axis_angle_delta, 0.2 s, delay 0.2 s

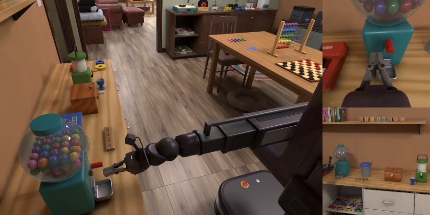R 41 822 133, -1 98 -21, 100 1 -1, 0. Camera -377 784 638, 79 -24 -57, -29 -96 1

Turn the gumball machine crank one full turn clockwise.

position: 0.8 2.3 0.6; rotation: 0.98 0.13 -0.16 1.9
